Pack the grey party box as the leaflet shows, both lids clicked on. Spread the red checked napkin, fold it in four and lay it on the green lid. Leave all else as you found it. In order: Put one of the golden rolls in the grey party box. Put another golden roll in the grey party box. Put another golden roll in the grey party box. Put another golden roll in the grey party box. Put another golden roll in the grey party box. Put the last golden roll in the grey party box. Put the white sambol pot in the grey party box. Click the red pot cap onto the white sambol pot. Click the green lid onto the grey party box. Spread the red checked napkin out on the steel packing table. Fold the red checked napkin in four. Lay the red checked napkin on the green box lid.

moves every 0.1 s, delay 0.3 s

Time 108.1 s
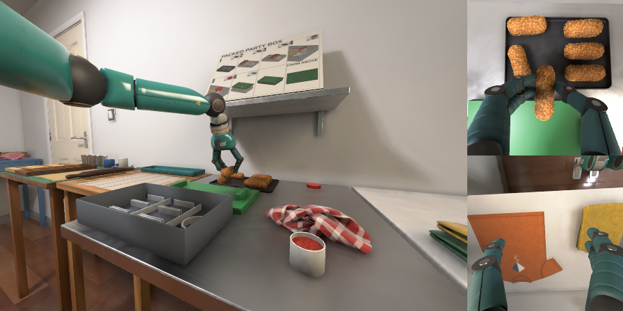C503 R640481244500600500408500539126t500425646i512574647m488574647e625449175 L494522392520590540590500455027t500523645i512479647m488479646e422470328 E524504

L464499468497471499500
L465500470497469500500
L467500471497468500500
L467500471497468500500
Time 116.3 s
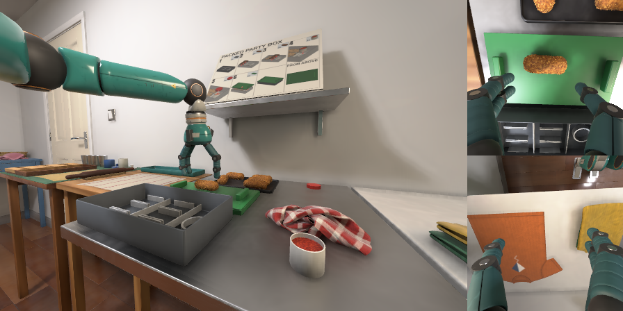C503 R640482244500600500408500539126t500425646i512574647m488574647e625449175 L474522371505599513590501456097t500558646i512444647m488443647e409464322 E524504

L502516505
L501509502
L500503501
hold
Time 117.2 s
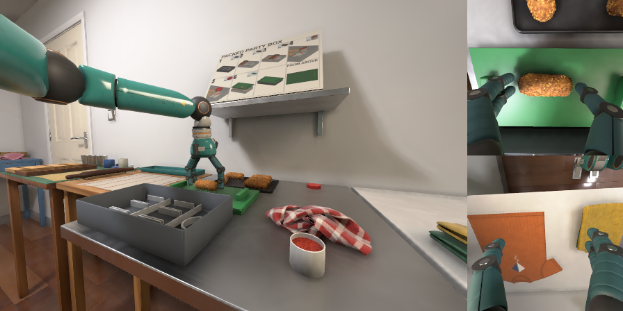C503 R640482244500600499408500539126t500425646i512574647m488574647e625449175 L476531377505599513589501454097t500558646i512444647m488443647e414469325 E524504

Lt500505500i500501500m500501500
Lt500500501i500502500m500501500
Lt500497500
Lt500493500i500506500m500506500
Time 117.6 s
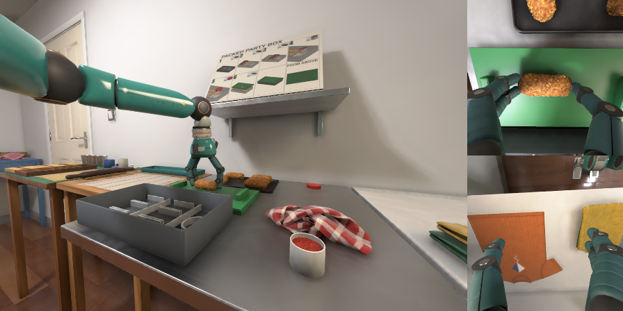C503 R640482244500600499408500539126t500425646i512574647m488574647e625449175 L476531377505599513589501454079t500550646i512455647m488454647e414469325 E524504

hold
Li500507500m500507500
Lt500494500
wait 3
L499496498
L498489495
L494480490t500493500i500506500m500505500
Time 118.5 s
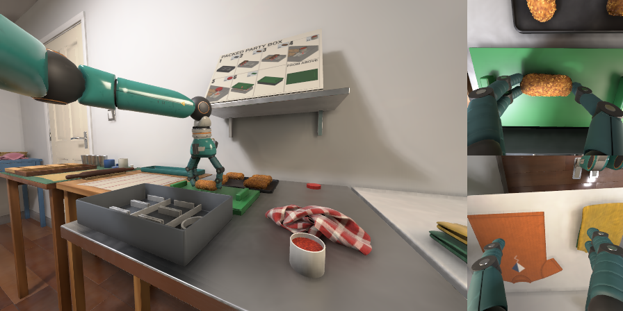C503 R640482244500600499408500539126t500425646i512574647m488574647e625449175 L476531377505599513589501454076t500550646i512458647m488457647e414469325 E524504

L490473483
L482473475499499501500e477482487
L475480468497499501500e471482481
L469488465496499501500
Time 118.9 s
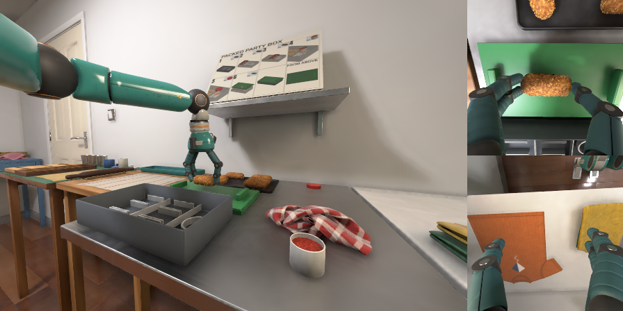C503 R640482244500600499408500539126t500425646i512574647m488574647e625449175 L474525374505599513589501454074t500549646i512458647m488457647e411467324 E524504

L467495464496499502500
L466497464496499502500
L466499463496499502500
L466498463496498502500
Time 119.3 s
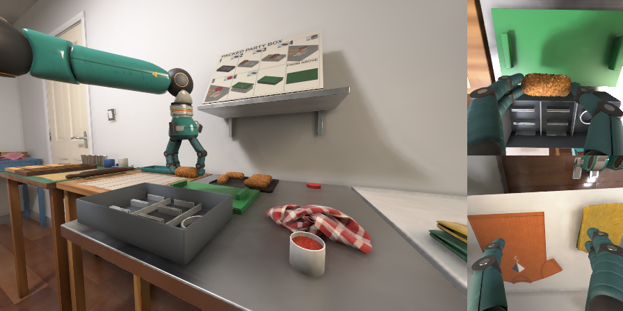C503 R640481244500600499408500539126t500425646i512574647m488574647e625449175 L463517361503599510589501455073t500548646i512459647m488458647e400460316 E524504

L466498463496498502500t500494499i500506499m500505499
L469499464496499502500
L473501465
L479502470498500501500
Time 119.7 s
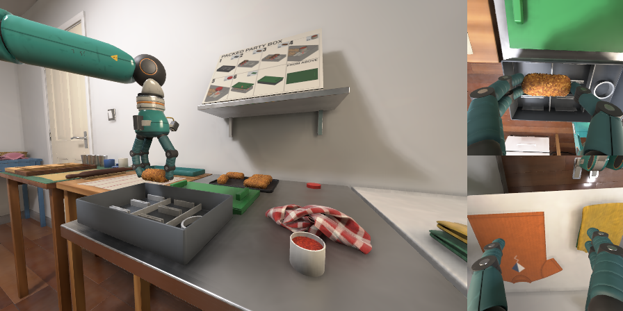C503 R640481244500600500408500539126t500425646i512574647m488574647e625449175 L448517344500600505590502457072t500548646i512459647m488459647e386455304 E524504

L485503477
L492503486499500500500
L497502494
L500500499
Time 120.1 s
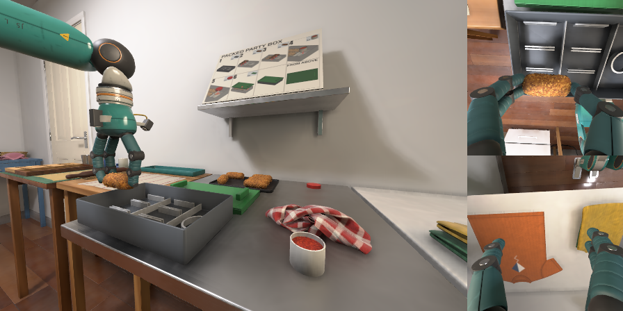C503 R640481244500600500408500539126t500425646i512574647m488574647e625449175 L438517330499600501591502458070t500547645i512461647m488460646e378449289 E524504

L501500500499500500500
hold
hold
L500508500t500493501i500506500m500504500
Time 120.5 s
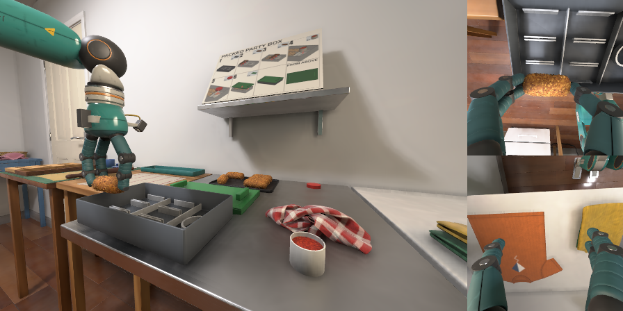C503 R640482244500600499408500539126t500425646i512574647m488574647e625449175 L436518328499600501591501458069t500547645i512461646m488460646e376447285 E524504

L500516500
L500521500
L500521500
L500517500
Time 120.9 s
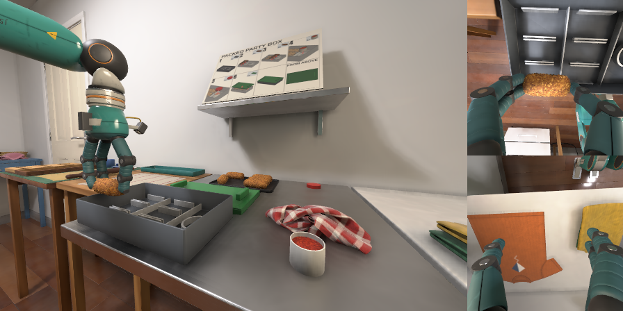C503 R640482244500600499408500539126t500425646i512574647m488574647e625449175 L436520328499600500591501458069t500546645i512461647m488460646e376448286 E524504

L500512500
L500506500
hold
hold
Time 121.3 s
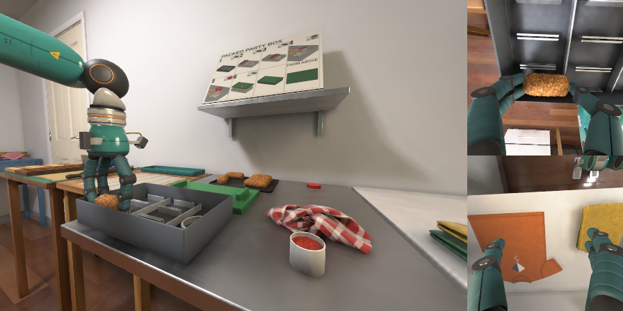C503 R640481244500600499408500539126t500425646i512574647m488574647e625449175 L436528328499600500591501458068t500546646i512461647m488461646e377449288 E524504

L500500500
Lt500496500i500504500m500503500
L502500499t500499500i500501500m500501500
L504500498t500501500i500499500m500499500
L505500498t500502500i500498500m500498500
L505500498t500503500i500496500m500496500
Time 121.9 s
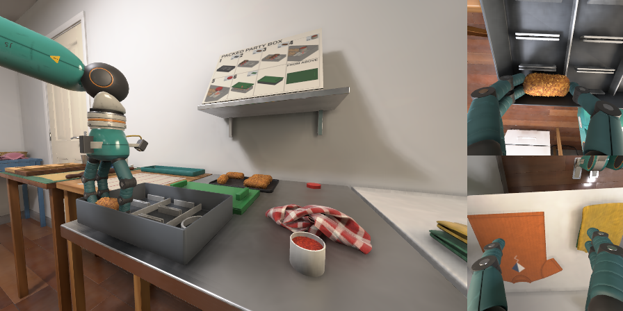C503 R640481244500600499408500539126t500425646i512574647m488574647e625449175 L436529328499600500591501458067t500546646i512461647m488461647e377449288 E524504

L504500498t500505500i500496500m500495500
L503499499501500501500t500510500i500486500m500487500
L501498500502500504500t500507500i500488500
L501496499504500508500t500503500
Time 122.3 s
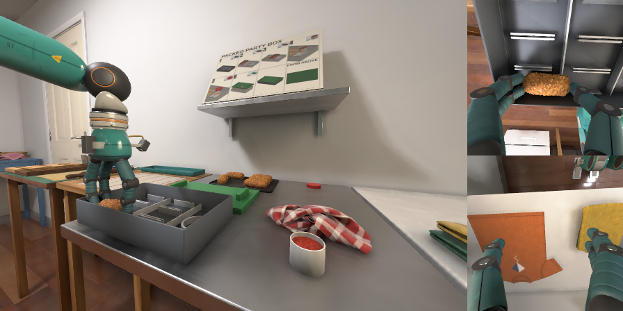C503 R640482244500600499408500539126t500425646i512574647m488574647e625449175 L438529327499600500591501458072t500548646i512459647m488459647e378450289 E524504

L501495499506500513500t500500499
L501493500507500517500
L501494500507500515500
L501495501506500510500
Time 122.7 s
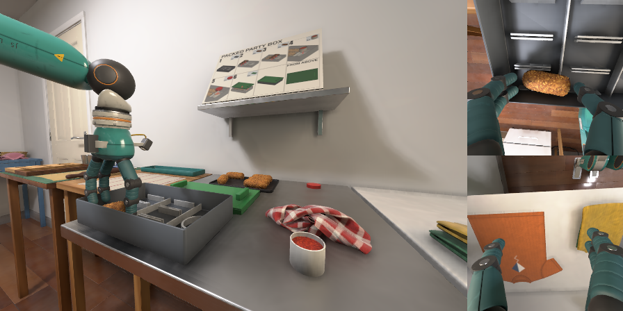C503 R640481244500600499408500539126t500425646i512574647m488574647e625449175 L439529327493600503590508458091t500555646i512447647m488447647e379451292 E524504

L495497502503500507500
L490498504501500505500
L486499506
L486496506
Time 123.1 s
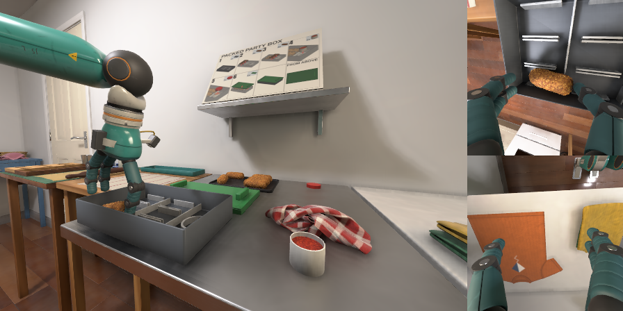C503 R640482244500600499408500539126t500425646i512574647m488574647e625449175 L439526327473595513587530460092t500555645i512446647m488446647e383455300 E524504

L492486505
L502476504501500499500
L517477510502501497500
L529484518502502494500e514502517
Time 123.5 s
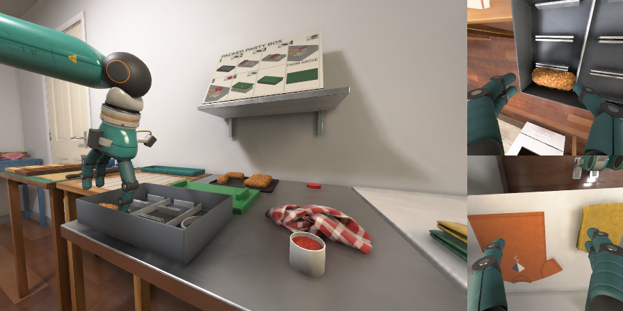C503 R640481244500600499408500539126t500425646i512574647m488574647e625449175 L434525329469594514585534460092t500555645i512446647m488446647e382454298 E524504

L539493524502502492500
L545499528503503491500
L548503529503503490500
L548503528503503490500
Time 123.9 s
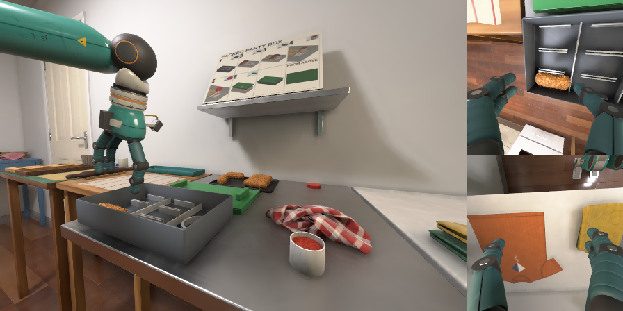C503 R640482244500600499408500539126t500425646i512574647m488574647e625449175 L440516334474595516586531460092t500555645i512446647m488446647e384453301 E524504

L548503529503502490500
L547503529503502490500
L547504529503503490500
L547504528503503490500e527509517
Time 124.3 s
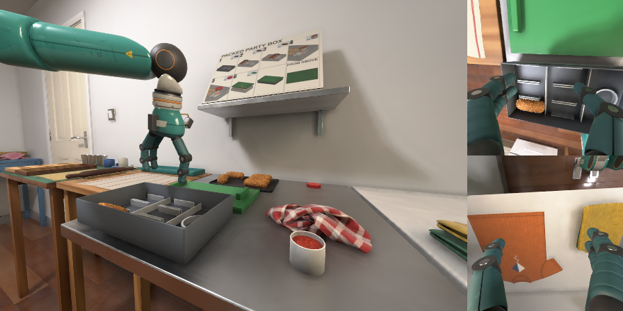C503 R640481244500600499408500539126t500425646i512574647m488574647e625449175 L460516346488597521588520457092t500555645i512446647m488446647e395457313 E524504

L547504529503503490500
L547504530503502491500
L545507531503501493500
L544510532502501496500
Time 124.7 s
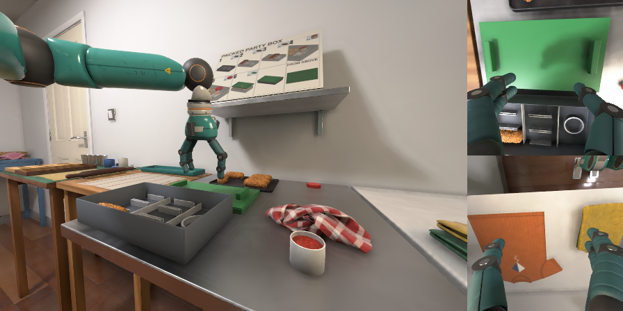C503 R640481244500600499408500539126t500425646i512574647m488574647e625449175 L481518358503597524589509455092t500555645i512446647m488446647e408463322 E524504

L541513533502501498500
L538513532
L528510525
L519507517
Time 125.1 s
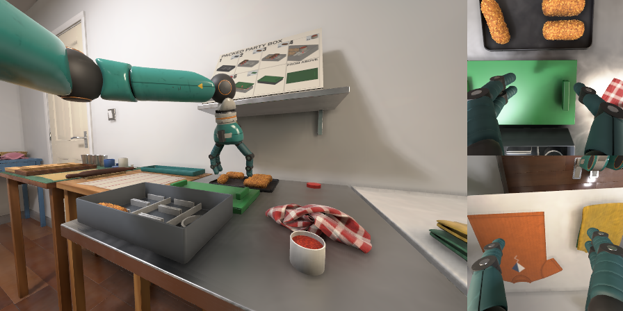C503 R640481244500600499408500539126t500425646i512574647m488574647e625449175 L501520372512596527588502453092t500555645i512446647m488446647e424468328 E524504

L509504509
hold
hold
hold
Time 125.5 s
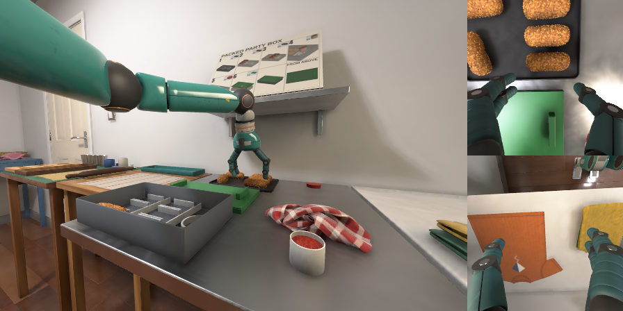C503 R640481244500600499408500539126t500425646i512574647m488574647e625449175 L514525383513595528588502452092t500555645i512446647m488446647e440472331 E524504

L503502506500498499500t500503500i500497500m500497500
L507505512501497499500
L509511515502496499500
L509516515502496499500t500501500m500499500
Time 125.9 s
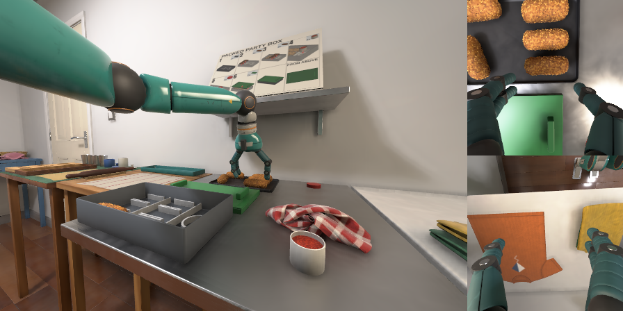C503 R640481244500600499408500539126t500425646i512574647m488574647e625449175 L514525384513595528588502452092t500555645i512446647m488446647e441472331 E524504

L506518511502497499500
L503515506
L501509502
L500503501
